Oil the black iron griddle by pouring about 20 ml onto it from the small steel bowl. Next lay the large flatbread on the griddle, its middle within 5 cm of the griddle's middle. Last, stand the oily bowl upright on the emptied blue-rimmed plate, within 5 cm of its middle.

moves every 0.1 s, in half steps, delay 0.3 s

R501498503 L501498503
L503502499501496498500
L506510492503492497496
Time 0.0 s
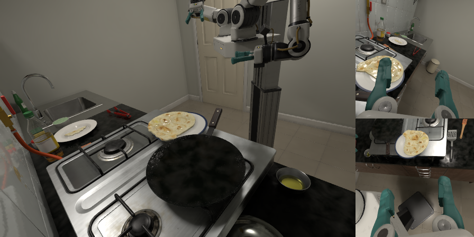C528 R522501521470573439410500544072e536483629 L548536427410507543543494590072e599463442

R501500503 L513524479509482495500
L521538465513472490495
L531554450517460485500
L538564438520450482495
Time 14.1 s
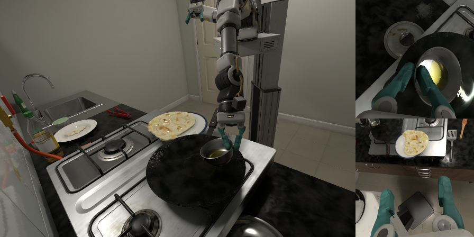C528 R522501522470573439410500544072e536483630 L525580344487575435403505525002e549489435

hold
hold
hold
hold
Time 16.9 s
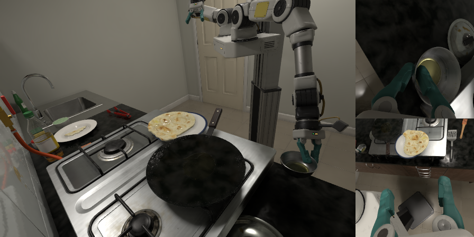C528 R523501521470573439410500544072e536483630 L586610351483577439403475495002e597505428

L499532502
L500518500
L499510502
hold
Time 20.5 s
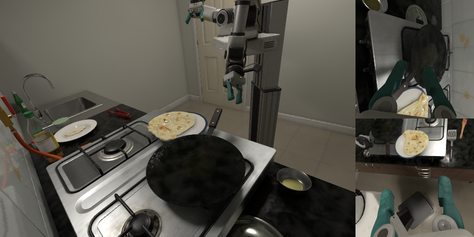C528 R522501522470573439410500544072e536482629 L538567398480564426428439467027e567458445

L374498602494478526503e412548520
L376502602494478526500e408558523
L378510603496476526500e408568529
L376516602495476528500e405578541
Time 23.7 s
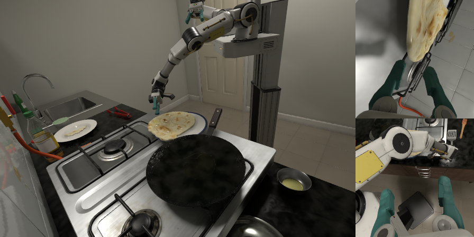C528 R522501522470573439410500544072e536483629 L456596455493545411497411455030e516520482

L498506467
L500502474
L501502481502500501500
hold
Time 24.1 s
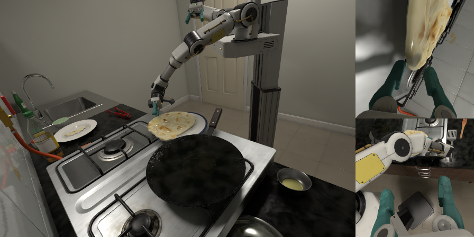C528 R522501522470573439410500544072e536483629 L456599448493545411496411455030e517524481

L502498496
hold
L502498501500500500470
hold
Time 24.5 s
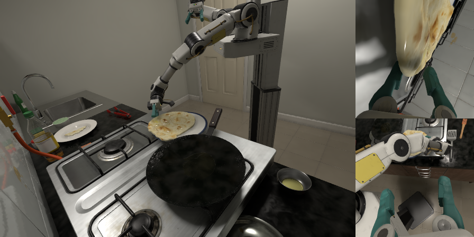C528 R522501522470573439410500544072e536483629 L455600444493545411497411455030e518524480

hold
hold
hold
hold
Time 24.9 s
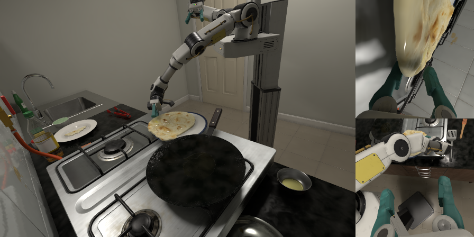C528 R522501522470573439410500544072e536483629 L455600444493546411497411455024e518525480

hold
hold
L504490500
L507482499
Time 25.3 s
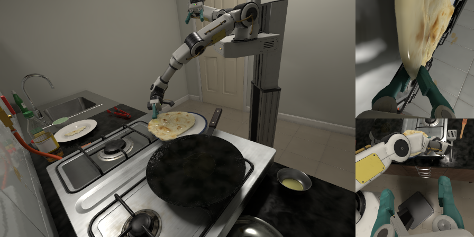C528 R522501522470573439410500544072e536483629 L455600444493546411497411455001e518525480

L509468495
L512456492
L517442490
L522428488498502499500
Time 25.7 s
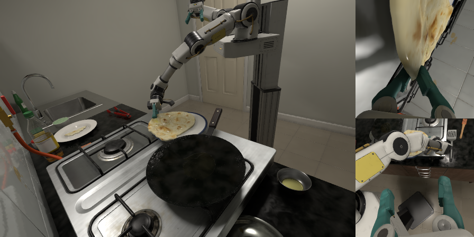C528 R522501522470573439410500544072e536483629 L455599444493546411497411455001e518523479

L528412484e506412453
L533398479496500500500e516408450
L538388475496500500500
L544384471494500500500
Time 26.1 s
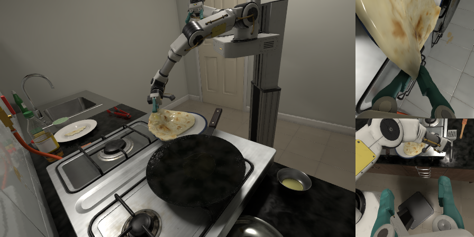C528 R522501522470573439410500544072e536483629 L458589442492545411496411455001e517511472

L549384466494500500500
L552382459491500501500
L555390449491500501500
L557398439489500500500
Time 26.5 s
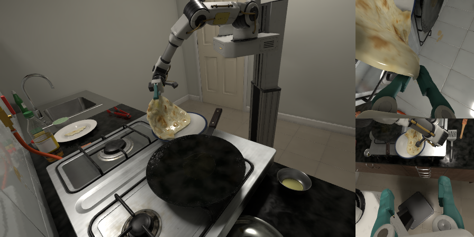C528 R522501522470573439410500544072e536482630 L464570438490543410496410457001e521492463

L556412428489498500500
L556424417489498500500e560442479
L556442406491500501500
L555456397491500501500
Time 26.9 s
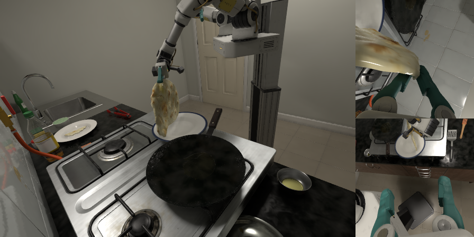C528 R522501522470573439410500544072e536482630 L474550429489539409496408461001e532472458

L556470391491500501500
L555480388493500501500
L555490388493500501500e540498471
L555494386493500501500e537506468
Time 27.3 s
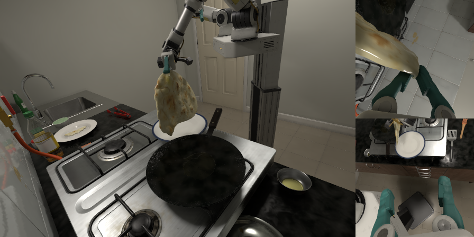C528 R522501522470573439410500544072e536482630 L484538412489534406496406467001e543462455

L557498387e535510467
L556498385495502502500e533512468
L556498389496502500500e530516469
L555498388496502500500e526522468
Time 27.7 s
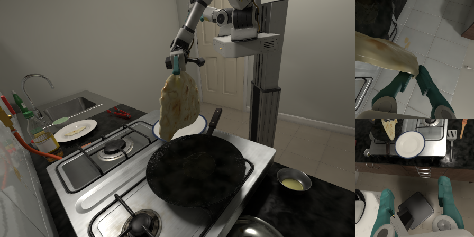C528 R522501522470573439410500544072e536483630 L494536390489529405497404471001e550461450

L554498390496500500500e526526468
L552498394495500502500
L548498405495502502500
L542496418496502500500
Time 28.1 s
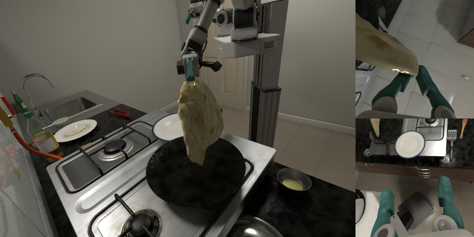C528 R522501521470573439410500544072e536483630 L504537369489527404497404473001e556464444

L534498434496502500500
L528496447
L520498463
L514498477
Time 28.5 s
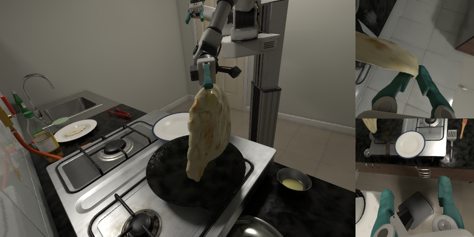C528 R522501521470573439410500544072e536483630 L513537350488524404497403476001e560469439

L508496490
hold
hold
hold
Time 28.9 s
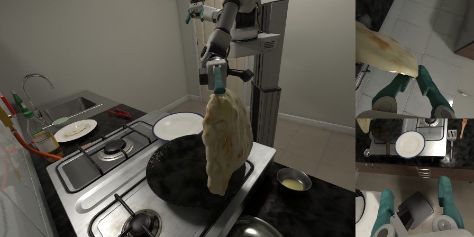C528 R522501521470573439410500544072e536483630 L517537341488523403497403477001e561473436

hold
hold
hold
L500496504
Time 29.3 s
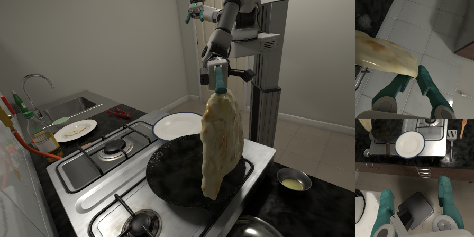C528 R522501522470573439410500544072e536483630 L518537341488523403497403477001e562473436

hold
hold
hold
hold
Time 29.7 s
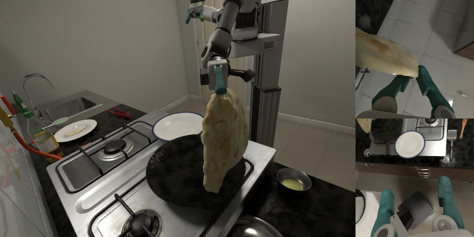C528 R522501521470573439410500544072e536483630 L517537341488523403497403477001e561473436

L503498503
L500504506
L493512512e498510495
L483526519503500499500e492518492
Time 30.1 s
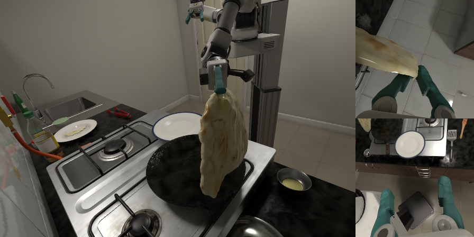C528 R522501521470573439410500544072e536483630 L517537341488523403497403477001e561473436

L476538527504500500500
L467552534506500500500
L457560541507500499500
L454564544509500499500
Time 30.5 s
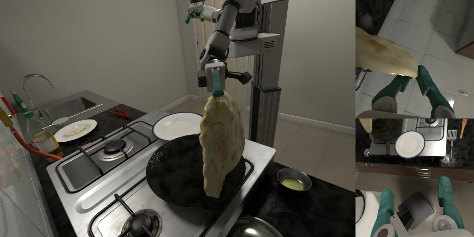C528 R522501522470573439410500544072e536483630 L516540342488523404497403477001e561474436

L451564547510500497500
L453564546512500498500e468542500
L454564544512500498500e470546500
L457560541509500499500e471548501
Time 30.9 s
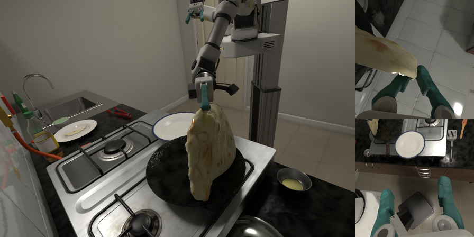C528 R522501522470573439410500544072e536483630 L508551349488528405496404472001e555480435

L457558541509500499500
L461554538507500499500
L461554536507500499500
L464552535506500500500
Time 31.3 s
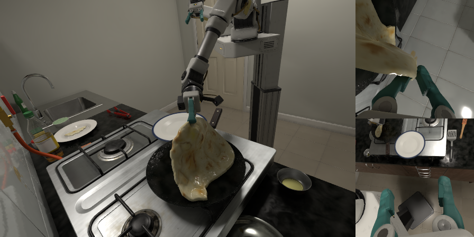C528 R522501522470573439410500544072e536483630 L499563356489535407496406466001e550488435

L467550534506500500500
L470546531504500500500
L471544529504500500500
L474538526504502500500
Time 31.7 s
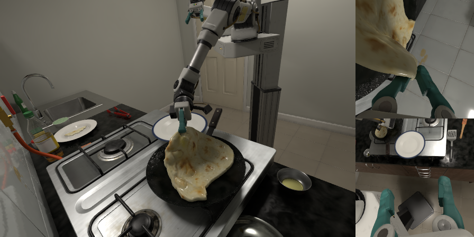C528 R522501522470573439410500544072e536483630 L491574363489539409495408461001e544497437

L477534525
L480532522503500499500
L480530522503500499500
L482526518
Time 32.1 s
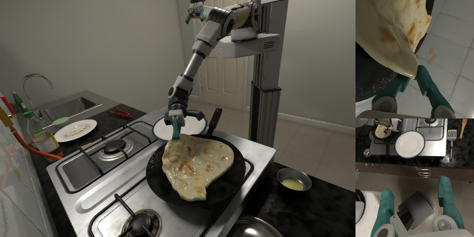C528 R522501522470573439410500544072e536483630 L485583368489542410495409458001e539505440

L484522517502500501500
L490516513502500501500
L494510510
L497504507
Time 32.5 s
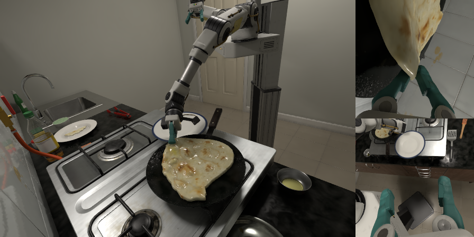C528 R522501522470573439410500544072e536483629 L481590371489544411494410457001e537511443

L500500504
hold
hold
hold
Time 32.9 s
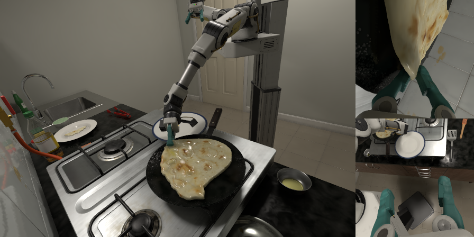C528 R522501522470573439410500544072e536483629 L479592373489544411494410456001e535515445

L502496501500500500512
hold
hold
hold
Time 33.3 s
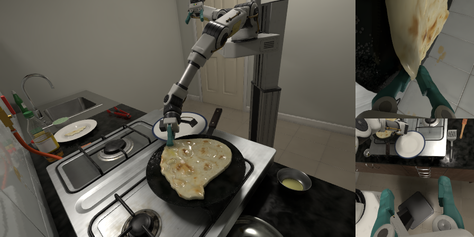C528 R522501522470573439410500544072e536483630 L479593373489544411494410456001e535515445

L504496506
L504496510
L505494515
L505494519
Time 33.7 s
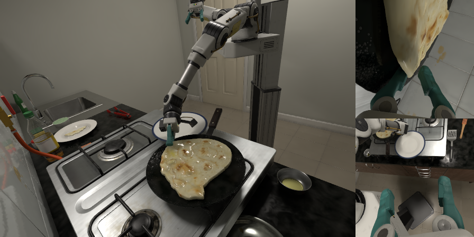C528 R522501522470573439410500544072e536483630 L479592373489545411494410456012e535515445

L505492524
L505492526e504486495
L506494528
L506492528
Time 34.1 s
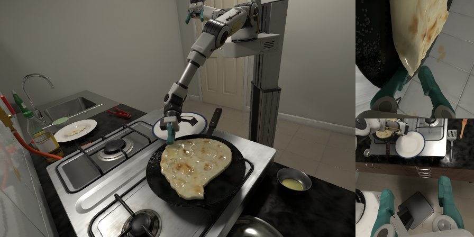C528 R522501521470573439410500544072e536483629 L479592375489545411494410456012e535513445

L505490530
L505490526
L503492519
hold
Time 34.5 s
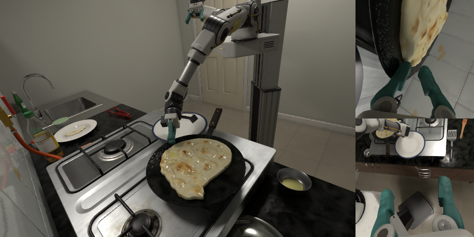C528 R522501522470573439410500544072e536482630 L480591380489545411494411456012e536510444

L502496505
hold
hold
hold
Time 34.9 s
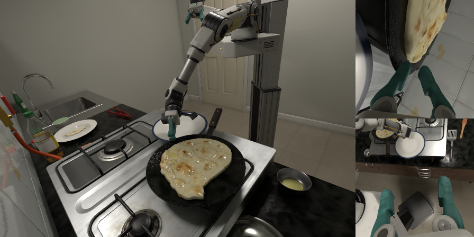C528 R522501522470573439410500544072e536483630 L480590383489545411494410456012e535507444

hold
L507488505500502500500
L514474508501504498503
L532452511502506494500
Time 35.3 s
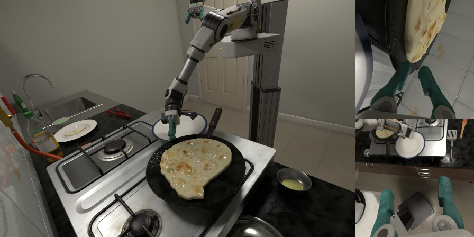C528 R522501522470573439410500544072e536482630 L480590384489545411494410456012e535507444

L556436512503510488505
L586424512504516480500
L614424508504522474503e570376483
L638438501507526468500e583384489
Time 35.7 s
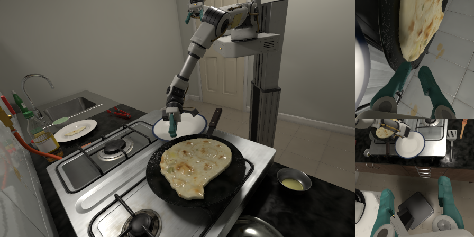C528 R522501521470573439410500544072e536483629 L482586385488545412492411455014e537501442

L653454491508528464503e587400495
L661474486509530463500e584418500
L668488480509530463500e586436501
L667506478509530463500e584460496
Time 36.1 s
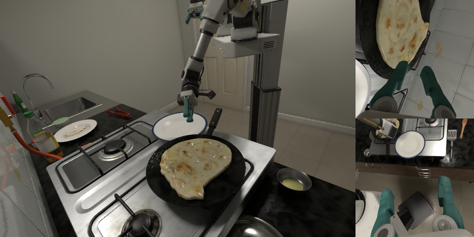C528 R522501522470573439410500544072e536483629 L501573386483550415473415455020e549479439

L667518473509530463505e584478491
L662532469509532463500e580498483
L659546466508532464503e578516478
L650560462508532464500e574536472
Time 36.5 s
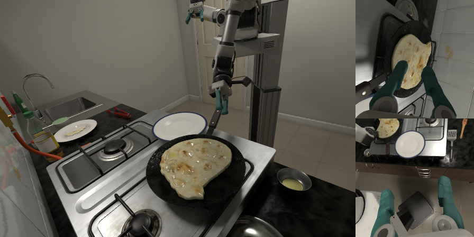C528 R522501522470573439410500544072e536483629 L531570383480559422445427459023e564466439

L642572459508530464500e571554469
L629588456508528464500
L611600455507526468500
L585608455505522476500
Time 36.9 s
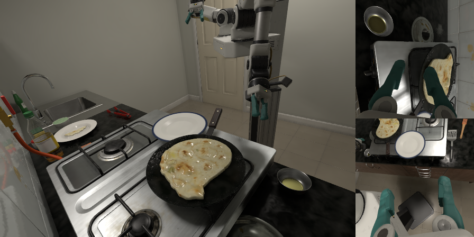C528 R522501522470573439410500544072e536483630 L560579376480568430422445469031e579468435

L565606458503516482503e540612477
L543592464503510488500
L525574471
L509548482
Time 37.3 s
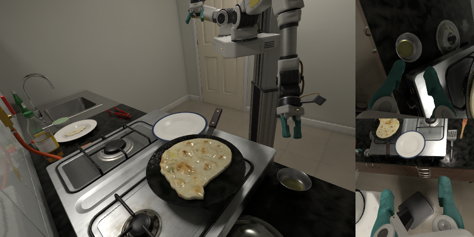C528 R523501521470573439410500544072e536483630 L582597368482575437409464482031e589485429

L502530490
L500512496
L498504499
hold
